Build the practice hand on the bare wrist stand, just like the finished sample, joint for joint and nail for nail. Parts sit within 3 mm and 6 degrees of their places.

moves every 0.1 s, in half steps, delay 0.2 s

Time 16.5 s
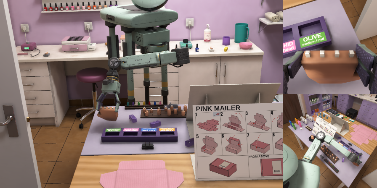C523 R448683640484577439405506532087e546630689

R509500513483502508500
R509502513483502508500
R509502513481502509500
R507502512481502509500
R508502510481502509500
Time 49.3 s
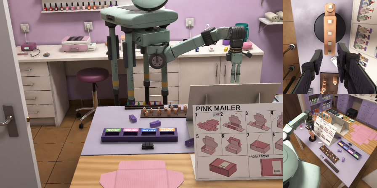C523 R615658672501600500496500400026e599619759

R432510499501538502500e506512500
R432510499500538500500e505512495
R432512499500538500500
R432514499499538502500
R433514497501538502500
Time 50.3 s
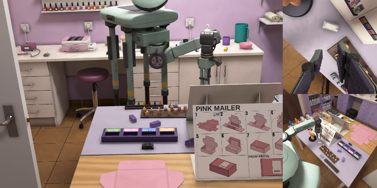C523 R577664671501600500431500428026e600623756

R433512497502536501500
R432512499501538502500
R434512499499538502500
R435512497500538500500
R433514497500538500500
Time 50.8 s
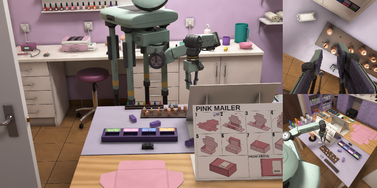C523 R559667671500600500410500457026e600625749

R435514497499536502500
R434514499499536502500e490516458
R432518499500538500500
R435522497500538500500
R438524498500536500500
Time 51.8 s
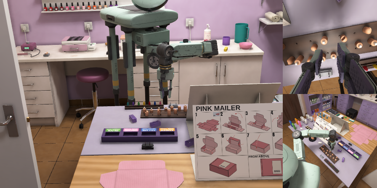C523 R523678670500600500404500527026e592631726

R475540500499516502500
R487532501499508502500
R496520501
R500508500
R502502501
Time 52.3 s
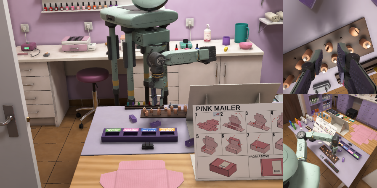C523 R514689670500600500412500548026e589637719

hold
R500500500
hold
hold
R502510499
R502522499
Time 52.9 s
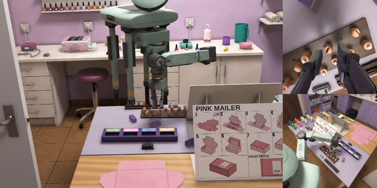C523 R514690670500600500412500547026e589637719

R502530499
R502534499
R500536500500498500500
R500532500
R500522500
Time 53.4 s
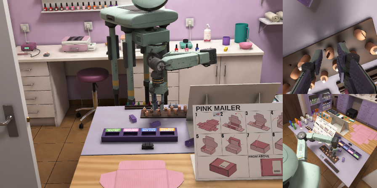C523 R514697669500600500412500547027e590640719

R500514500
R500508500
hold
hold
hold
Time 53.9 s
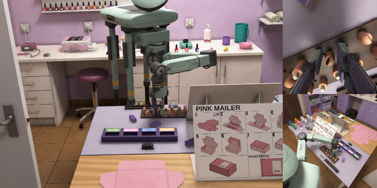C523 R514702669500600500412500547026e590642719

R500500500500500500473
hold
hold
hold
hold
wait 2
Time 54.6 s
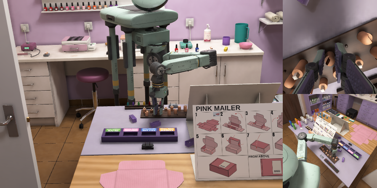C523 R514702669500600500412500547017e590643719

hold
hold
hold
R500484500e497500497
R502468501
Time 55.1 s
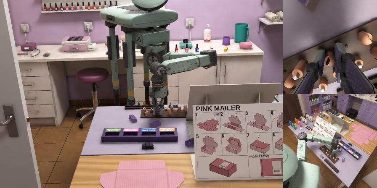C523 R514702669500600500412500547017e590643719

R510452501500490500500
R520442501500476500500
R529438501500468500500
R537440501500464500500
R541444501502464501500
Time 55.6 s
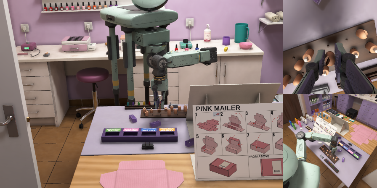C523 R517691670500600500407500536017e591638721

R543444501502464501500
R545448502501464498500
R549454501501464498500
R556460500500464500500
R560466501500464500500
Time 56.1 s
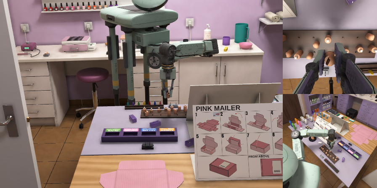C523 R529675670500600500400500502017e594629730

R565472503501464498500
R565480503501464498500
R568484501500464500500
R568486501500464500500e511498536
R570486502500464500500e510498534
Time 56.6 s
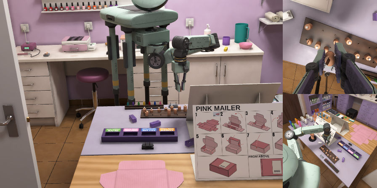C523 R545668670500600500404500471017e597624742

R568488501501464498500e506494533
R570488502501462498500
R568488501500464500500
R570486502500464500500
R570486502501464498500
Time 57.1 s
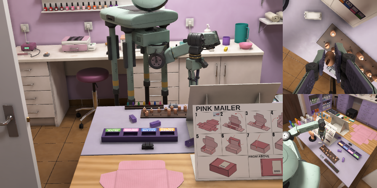C523 R565664671500600500422500438017e599623751

R570488502501464498500
R567488503501464498500
R570486502498464499500
R568486501498464499500
R567488503501464498500
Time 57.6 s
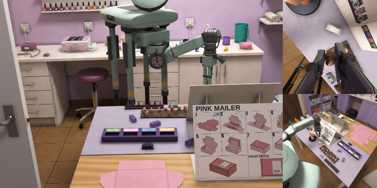C523 R585660671500600500448500415017e599621757

R567488503501464498500
R570488502501464498500
R570488502500464500500
R570488502500464500500
R568490501499464498500
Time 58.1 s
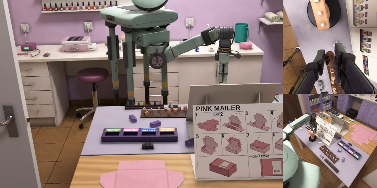C523 R604657672500600501480500402017e599619759

R568490501499464498500
R570490502501464498500
R568492501501464498500
R568494501501464498500
R568496501501466498500
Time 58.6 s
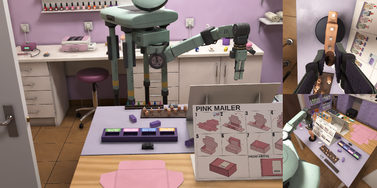C523 R623654672499600500515500401017e598618756

R562498500499468498500
R545508502499478498500
R529518501501490498500
R513520499
R502516499500500500500
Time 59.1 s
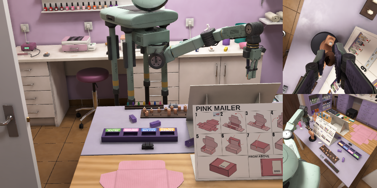C523 R639654673500600500541500409017e597619749

R500510500
hold
hold
hold
R500510500
R499520502
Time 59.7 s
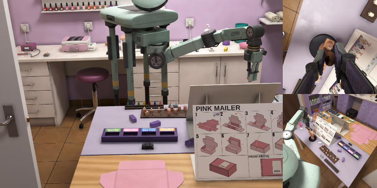C523 R640657673500600500541500409017e598620749

R499524502
R500524500
R500524500
R500524500
R502518501
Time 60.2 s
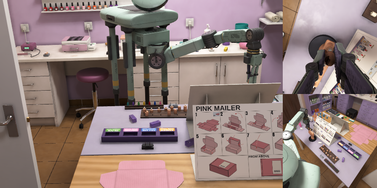C523 R639662673500600500542500409017e599622750

R500514500
R500512500
R500512500
R500510500
R500508500
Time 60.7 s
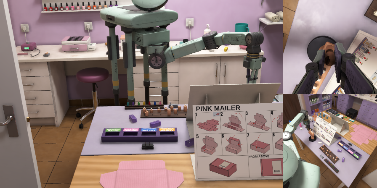C523 R639667673500600500541500409017e600624752

R500506500
R500504500
hold
hold
hold
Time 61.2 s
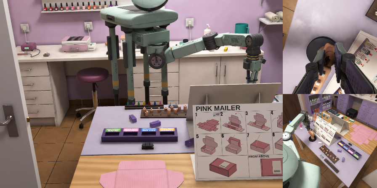C523 R639669673500600500541500409017e600625752

R500500500500500500510
hold
hold
hold
hold
hold
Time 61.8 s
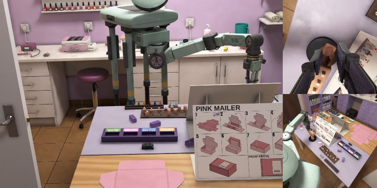C523 R640669673500600500542500409027e600625752

R500486500
R498472499
R488460499500502500500
R475458500500504500500
R449466497500508500500
R423478494500514500500
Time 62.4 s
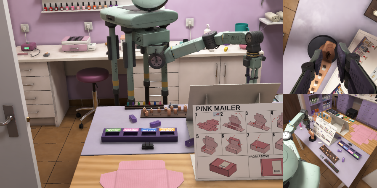C523 R638664673500600500541500409027e599623751

R405486492500516500500e500490523
R397496491500518500500
R397508491499518502500
R397520490501518502500
R399532490501518502500
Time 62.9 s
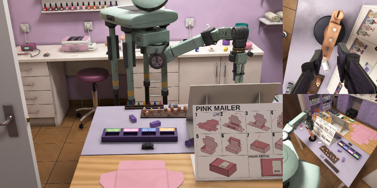C523 R618658671501600500529499404027e598619757

R399542490501518502500
R405548492499518502500
R407552492499518502500
R409556493499518502500
R411556491499518502500
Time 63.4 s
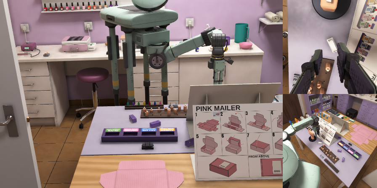C523 R590667669501600500513500401027e599619758

R417558493499518502500
R427558495499516502500
R452552496499510502500
R476540498500504500500
R488528499e506518493
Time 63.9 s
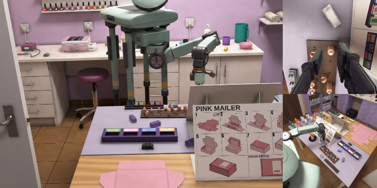C523 R569681667500600500497500400027e600624751

R498518501
R502508501
R502504501
hold
R500500500
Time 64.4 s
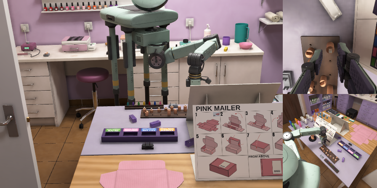C523 R564690667500600500494500400027e600627749

hold
hold
R498512499
R496524499500502500500
R496530499
R498532499
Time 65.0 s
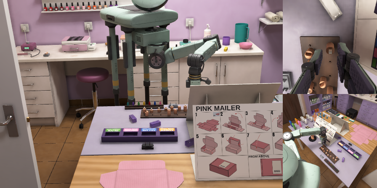C523 R564692667500600500494500400027e601628749

R500526500
R500516500
R499508502
hold
hold
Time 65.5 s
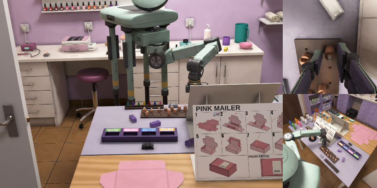C523 R563698667500600500493500400027e601631748

hold
R500500500500500500473
hold
hold
hold
hold
